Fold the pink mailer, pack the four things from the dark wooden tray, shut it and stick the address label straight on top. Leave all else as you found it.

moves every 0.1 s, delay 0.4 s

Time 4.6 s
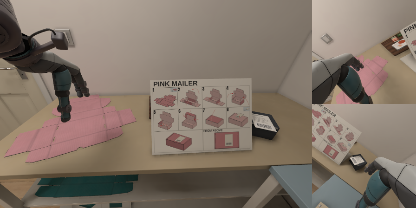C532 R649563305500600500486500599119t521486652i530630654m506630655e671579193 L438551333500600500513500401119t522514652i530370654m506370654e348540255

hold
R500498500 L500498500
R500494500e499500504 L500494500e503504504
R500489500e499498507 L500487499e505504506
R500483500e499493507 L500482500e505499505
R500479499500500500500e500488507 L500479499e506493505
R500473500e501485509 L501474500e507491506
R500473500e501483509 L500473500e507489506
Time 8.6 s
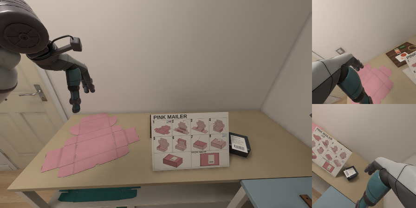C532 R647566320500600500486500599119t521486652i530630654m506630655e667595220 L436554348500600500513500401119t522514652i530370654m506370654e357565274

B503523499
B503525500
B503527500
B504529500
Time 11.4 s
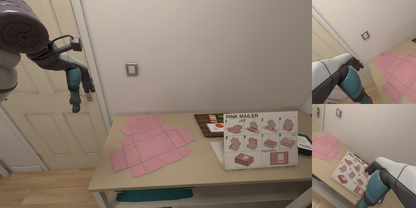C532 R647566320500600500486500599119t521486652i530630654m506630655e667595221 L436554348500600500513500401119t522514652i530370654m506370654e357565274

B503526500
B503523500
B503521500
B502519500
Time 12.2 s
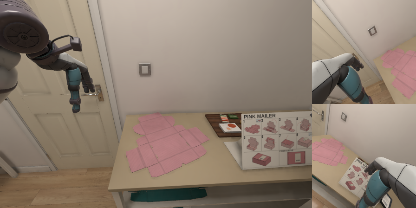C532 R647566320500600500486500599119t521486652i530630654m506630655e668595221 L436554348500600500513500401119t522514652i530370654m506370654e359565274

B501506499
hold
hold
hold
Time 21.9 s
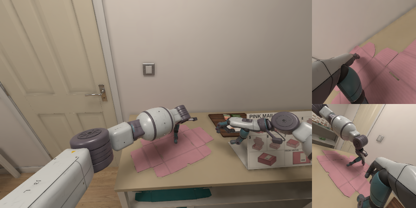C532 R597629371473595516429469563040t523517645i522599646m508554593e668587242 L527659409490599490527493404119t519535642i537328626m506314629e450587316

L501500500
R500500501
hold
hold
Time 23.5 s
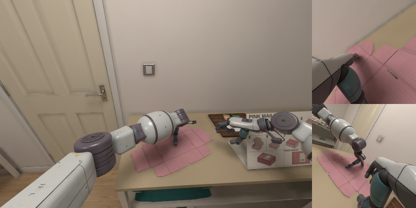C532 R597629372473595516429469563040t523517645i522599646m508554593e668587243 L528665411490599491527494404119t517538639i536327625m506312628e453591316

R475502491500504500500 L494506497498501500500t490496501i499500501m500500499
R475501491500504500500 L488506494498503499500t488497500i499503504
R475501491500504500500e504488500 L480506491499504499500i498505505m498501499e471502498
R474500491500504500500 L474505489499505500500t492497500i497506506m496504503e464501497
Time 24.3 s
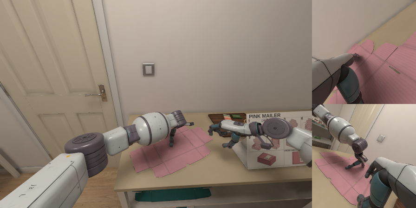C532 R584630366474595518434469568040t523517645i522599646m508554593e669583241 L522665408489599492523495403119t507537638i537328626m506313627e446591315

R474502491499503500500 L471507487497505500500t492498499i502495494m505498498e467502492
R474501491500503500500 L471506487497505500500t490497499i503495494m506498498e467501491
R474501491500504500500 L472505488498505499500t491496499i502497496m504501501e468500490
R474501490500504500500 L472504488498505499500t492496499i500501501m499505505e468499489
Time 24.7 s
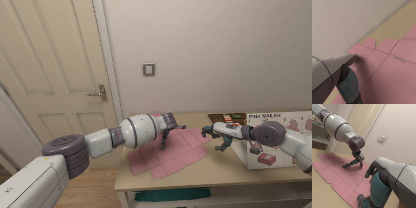C532 R573630362475595520438469572040t523517645i522599646m508554593e670581242 L511665403489599494515496401119t502535639i535330628m504314630e430591313

R474501491500504500500 L472504487498505500500t496498500i498503504m494506507e468499488
R474502491500504500500 L472503487498505500500e469499488
R474502491500503500500 L472503487498505500500e470498487
R475502490500503499500 L472505487498505499500t497504496i498505505m497505505e470498486
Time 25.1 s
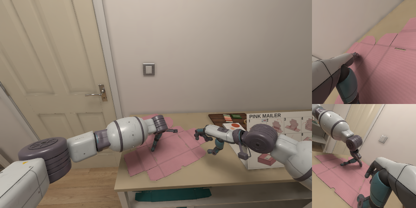C532 R562630358476595521442469575040t523517645i522599646m508554593e667589242 L500666398488599494507495400119t492531637i539324621m512310625e416591309

R474501491500504499500 L472505487498505499500t495505495i498506506m497504503e471497486
R474501491500504500500 L472505487498505500500t495504495i498507506
R474501491500504500500 L477505489497504500500t498502498i499507507m498505505
R476501491500503500500 L484505492t501502499i500507506m500505505
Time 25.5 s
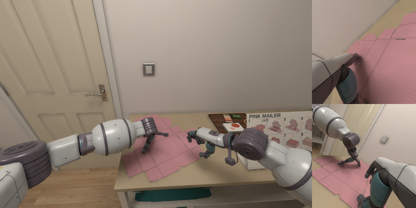C532 R551631354477595522446469578040t523517645i522599646m508554593e661602243 L489665393487599495498495400119t490527639i537326624m506312627e403590304

R485501495500502500500 L491505495496501500500t503502500i501506505m502504505
Lt502501500i502505504m504504504
L498505499i502503503m505503504
Li502502502m505502503
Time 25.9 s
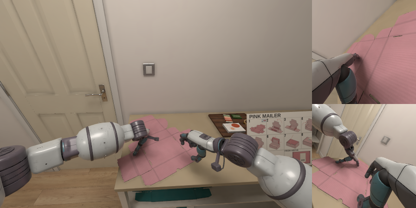C532 R541631350479595524451469581040t523517645i522599646m508554593e653614245 L480665389487599497491496400119t485530635i535328626m504314629e392589299

L500501501500500500500i501502503
Li499502503m502502502
L501501500i497500501m499501500
Li496498498m496497495
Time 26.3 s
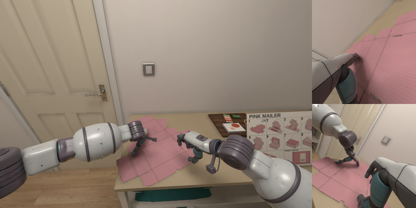C532 R538631349479595524452469582040t523517645i522599646m508554593e649618246 L478665389488599498491496401119t487532635i537329626m507314630e390589297

L501501500i496495494m494496494
L500501500497500500500i497495494
R499501501 L499503499495500501500i499495494m500500501
L499504498495500501500i503495494m502502503
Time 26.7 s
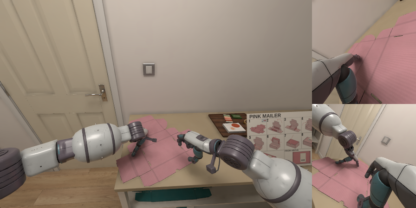C532 R538631349479595524451469582040t523517645i522599646m508554593e650618246 L479665388488599499490498400119t487532635i536329628m507314630e389589296

L499504498496500501500i506495494m503503503
R499501500500501499500 Li509495494m505506506
L500504500i510496494m506509510
R500500501 Li507496494m507506508
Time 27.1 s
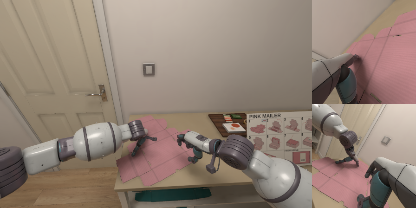C532 R538631349479595524451469582040t523517645i522599646m508554593e649618246 L479665388487599495490494401119t487532635i533325623m504311625e390589297

R505500501 L500501499t532483516i496516517m502550529
R518500501 L500491499t532482517i486544533m500574528
R530501501 L503480497496499500500m499575523
R535501501 L510479488494495499500t512492505i493526515m500559510e503489507
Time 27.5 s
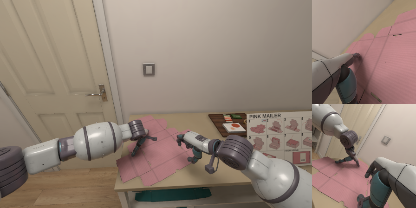C532 R538631349480595524452469582040t523517645i522599646m508554593e649619246 L478665388487599495491494401119t487532635i544322619m506311627e390589297

R534500502 L521479481494491498500t504498501i498511505m500532501e510491510
R534499502 L531479475496487497500m500496502e517498511
R535500500 L537487469496484497500i500503501m500481501e523507511
R535501500 L541493466496482497500m500478500e528512511
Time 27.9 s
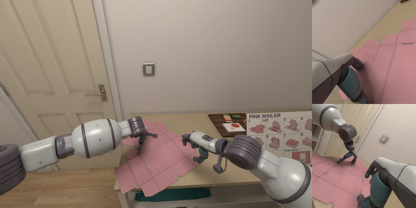C532 R546631349480595524452469582040t523517645i522599646m508554593e654613243 L479658387487599496492495400119t518515651i531363651m506379653e389586298

R535500501 L541493467497482497500m500486499e531512511
R535500501 L541494466498482497500e532514510
R533501501 L540495466498482497500e534516510
R526500500 L540494466498482497500e537517509
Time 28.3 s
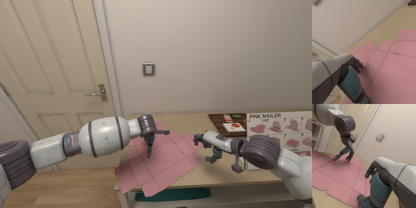C532 R561631349480595524452469582040t523517645i522599646m508554593e664598235 L493651376494599489512490401118t521513652i530370653m506380655e395586301

R518501500 L537499469498484497500e535517506
R509501500 L524510480498490499500
L511518491499495500500
L503518497
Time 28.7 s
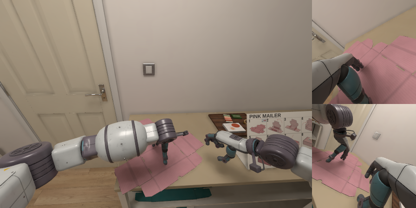C532 R575631350480595524452469582040t523517645i522599646m508554593e671583228 L510649362503599486537486408119t521514652i530370653m506370654e407592305

L500513499
L500507499
hold
R501500500
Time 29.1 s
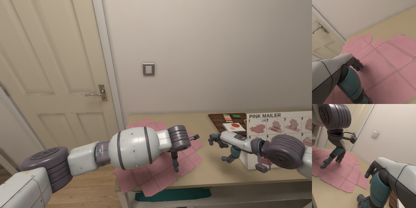C532 R578631350480595524452469582040t523517645i522599646m508554593e672580226 L519653354507599485548483414119t521514652i530370653m506370654e417599306

hold
hold
hold
R499500500 L499500500
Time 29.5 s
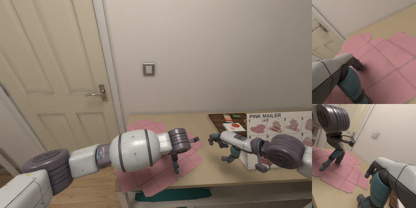C532 R578631350480595524452469582040t523517645i522599646m508554593e672580226 L519656354507599485548483414119t521514652i530370653m506370654e418601305

hold
L499500500
hold
hold
hold
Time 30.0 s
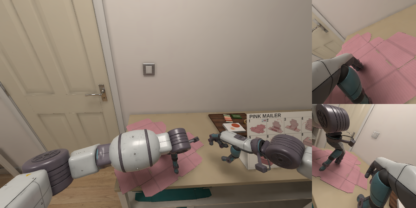C532 R578631350480595524452469582040t523517645i522599646m508554593e672580226 L519656354507599485548483414119t521514652i530370653m506370654e418601305

L500502500
L500505500
L498508499500501500500
L494509498499502500500
L488507496498503499500
L481506494498505499500m498498501
L475506493497506499500
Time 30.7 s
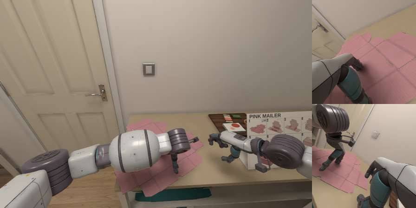C532 R578631350480595524452469582040t523517645i522599646m508554593e672580226 L519656355507599486548484414119t521514652i530370653m506371654e417601305

L474506493497506498500
R499500500 L474506493497505498500m496497501
L474506494497505499500
L474506494496505499500m495498501
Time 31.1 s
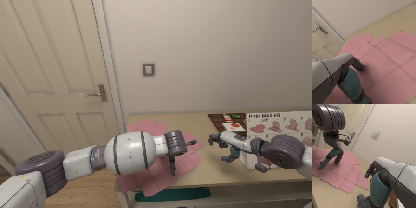C532 R578631350480595524452469582040t523517645i522599646m508554593e672580226 L513657353505599487542486410119t521514652i530370653m508371654e409600302

L474506494496506499500
L474507494496506499500
L474507494496505499500m496499501
L474507494496505499500
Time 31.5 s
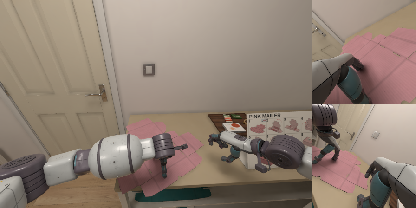C532 R578631350480595524452469582040t523517645i522599646m508554593e672580226 L505657351504599487534486407119t521514652i530370653m507370654e401599299

L474507494496505499500m496500501
L473507494496505499500
L474507494496505499500m495501501
L474507494496505499500m496502501
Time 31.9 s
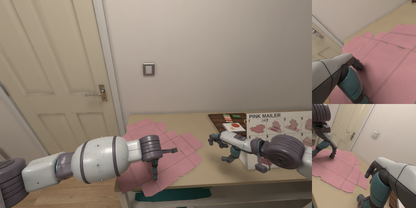C532 R578631350480595524452469582040t523517645i522599646m508554593e672580226 L494656348503599486524486404119t521514652i530370653m506368654e388597291

L474507494496505499500
L476507495495504500500m497503501
L480507496495503500500m497504502
L486507497
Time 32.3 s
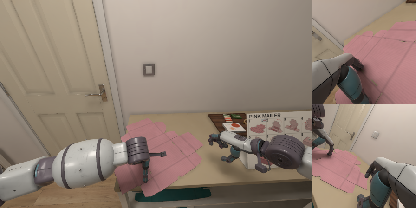C532 R578631350480595524452469582040t523517645i522599646m508554593e672580226 L484656346501599487514487402119t521514652i530370653m505367654e377595284

L492507498496500500500
L496508498m497504501
hold
Lm498504501
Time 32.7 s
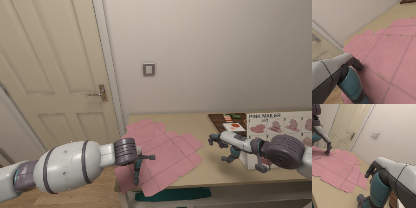C532 R578631350480595524452469582040t523517645i522599646m508554593e672580226 L477656345500599486507486401119t521514652i530370653m505368654e372593280

Lm498505501
R497501501500499500500 L497506498
R487506501500495500500 L497498499
R477511501500491500500 L499488499496498499500
R474513500500490500500e499491525 L507481501497496499500m500502500e506491511
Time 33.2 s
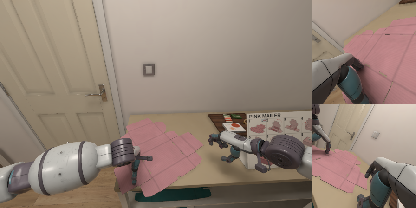C532 R578631350480595524452469582040t523517645i522599646m508554593e672580226 L476656344500599487506487401119t521514652i530370653m505368654e370592279

R475513500500490500500e493516517 L516479501498493500500m502498499
R474513499500489501500e489530514 L527485500498490501500m503497499
R472514499499488501500e488531515 L536495499499488501500
R472514500500489501500 L540501500499487501500
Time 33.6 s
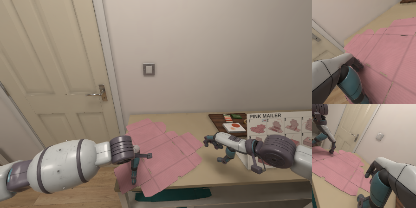C532 R572634350478595522445469577040t523517645i522599646m508554593e673576231 L476653343501599484507484402119t521514652i530370653m503373655e370592278

R471514501500489501500 L540502500499486500500
R472516499500489500500 L540502499499486500500e545515523
R474517498500490500500 L540501498500486501500e546513522
R477520495500493501500 L540501499500486501500e547509521
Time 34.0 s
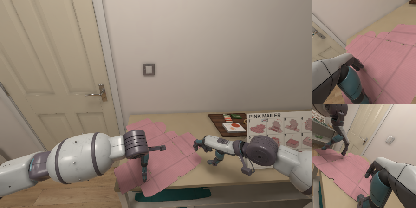C532 R560640349475595518433470568040t523517645i522599646m508554593e669586238 L488648344503598483522482404119t521514652i530370653m506370654e380592288

R481524494500496501500 L539504498499487501500e544498523
R486521495 L529507499500490501500e531487521
R491517495 L516512499500494500500e516485514
R495509496 L506510499e505490507
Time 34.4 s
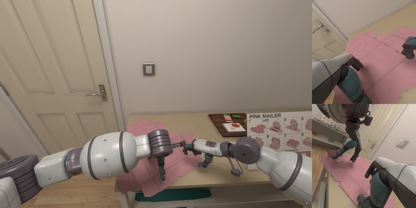C532 R549647348473595514424469557040t523517645i522599646m508554593e663598244 L505649343507598482542481411119t521514652i530370653m506370654e399599297

R498504498
hold
L500500500
R500500500
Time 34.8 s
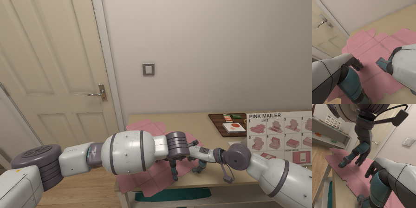C532 R543655346472595514423469555040t523517645i522599646m508554593e658606245 L515653343509598483553481418119t521514652i530370653m506370654e412596305

hold
hold
hold
L501503500502501500500
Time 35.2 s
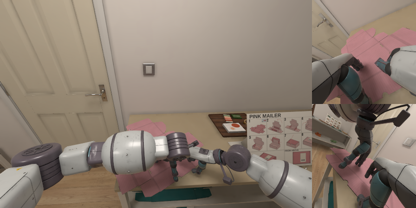C532 R543655346472595514423469555040t523517645i522599646m508554593e658606244 L516653343509598483553481417119t521514652i530370653m506370654e412595306

L503506499504502501500
L503512498
L501517499502501500500
L500519499
L502519496m500498501
hold
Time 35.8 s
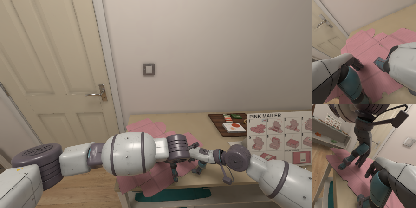C532 R543655346472595514423469555040t523517645i522599646m508554593e658606244 L516655342508599486552484416119t521514652i530370653m506370654e413596306

L501516497m500498503
R500501503
hold
L499515500493500496500m501500503
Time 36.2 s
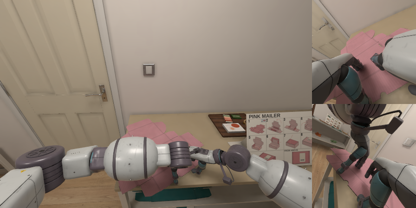C532 R543655347472595514423469555040t523517645i522599646m508554593e658607246 L517658343505599491552490415119t521514652i530370653m505370652e415597307

R500502502 Lm501500503
R500504503 Lm501500504
R500506503 Lm501500504
R500507502 L499514499
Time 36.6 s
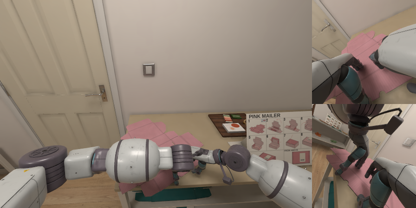C532 R543655347472595514423469555040t523517645i522599646m508554593e658607245 L517658343504600493552492415119t521514652i530370653m505369653e416597307

R500507502
R500507503
R500507503 L499514500
R500507502
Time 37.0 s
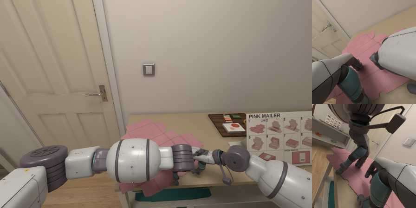C532 R543657347472595514423469555040t523517645i522599646m508554593e657607245 L517658343503600493553492415119t521514652i530370653m506370655e416597307

R500505502
R500501502
Rt499499500 Lm501501501
hold
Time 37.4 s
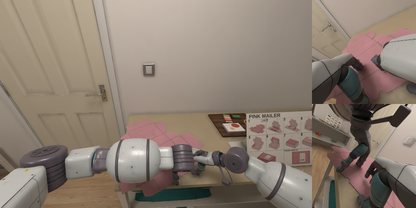C532 R543659347472595514423469555040t523517645i522599646m508554593e657608245 L517658343504600493553492415119t521514652i530370653m506369655e416597307

hold
hold
hold
R498502505
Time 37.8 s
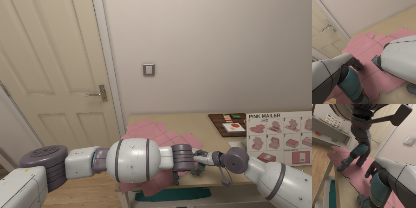C532 R543659347472595514423469555039t522517645i522599646m508554593e657608245 L517657343504600493553492415119t521514652i530370653m506369655e416597307

R493503513
R491503517
R493503513
R497502506t500501500 Lm500502502
R499500502
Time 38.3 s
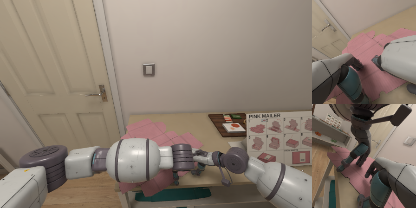C532 R543659348472595514423469555039t522517645i522599646m508554593e655610247 L517658343504600492553492415119t521514652i530370653m506369654e416597307

R499497502t499503500 Lm501504502
R499493503
R498490504t499504499 Lm501504503
R497487505
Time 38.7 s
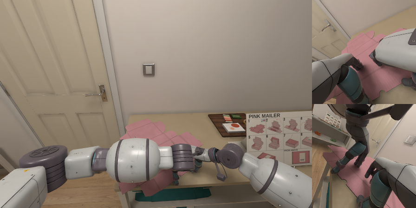C532 R541659351472595513423470556042t523515645i522599646m508554593e654612249 L517658343504600492553492415119t521514652i530370653m506368654e415597307

R497484506t499505498 Lm501504503
R496481508 Lm501505503
R495481509t498506498
R495482509
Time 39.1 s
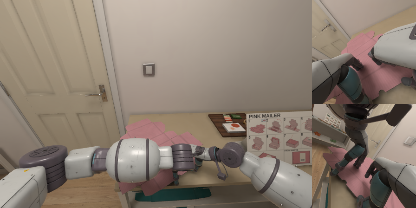C532 R541656351472595514423469555042t523514646i522599646m508554593e654611249 L517658343504600492553491415119t521514652i530370653m506368654e415597307

R495484509t498505498
R495487509 Lm501505502
R495489509
Rt501499500
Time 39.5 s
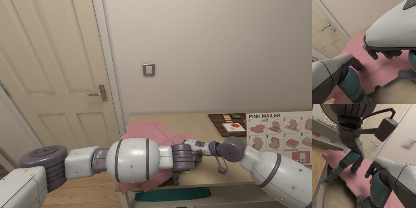C532 R539649353472595514423469556041t522516645i522599646m508554593e654610252 L517658343504600493553492415119t521514652i530370653m506369654e415597307

Rt501497501 Lm501505503
Lm501505503
hold
Lm501506503
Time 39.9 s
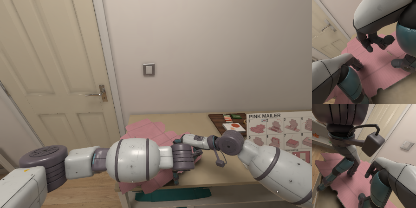C532 R537643356472595514423469555036t521520644i522599646m508554593e652610255 L517658343504600493553492415119t521514652i530370653m506369654e416597307

hold
R503506498
R506511493
R508516490
R509521489
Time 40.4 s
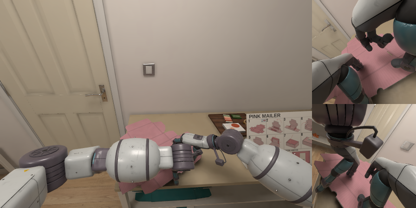C532 R537643356472595514423469555039t522517645i522599646m508554593e652610256 L517658343504600493553492415119t521514652i530370653m506369654e416597307

R508524489
R508524489
R507520491
R505515494 Lm501507502
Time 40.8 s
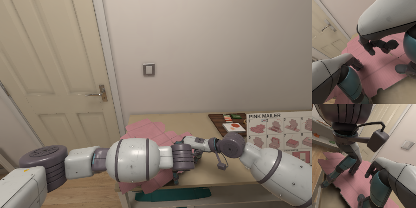C532 R539646353472595514423469555039t522517645i522599646m508554593e654609252 L517658343504600493553492415119t521514652i530370653m506369654e416597307

R503509498
hold
Lm501507503
hold
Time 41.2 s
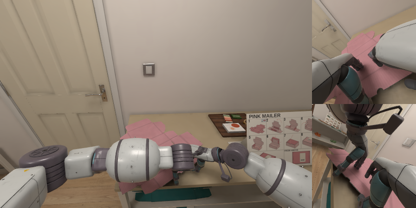C532 R543656348472595514423469555039t522517645i522599646m508554593e657608246 L517658343504600493553492415119t521514652i530370653m506369654e415597307

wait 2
R500502502
R500502503
R500502503
hold
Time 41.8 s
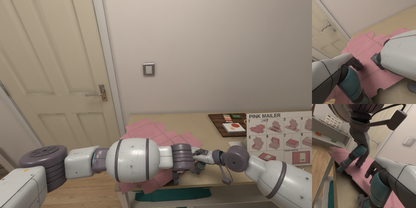C532 R543657347472595514423469555039t522517645i522599646m508554593e657607245 L517658343504600492553492415119t521514652i530370653m506369654e415597307

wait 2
R500503501
R500505501
R501507502 Lm501507504
R501507502
R500507501
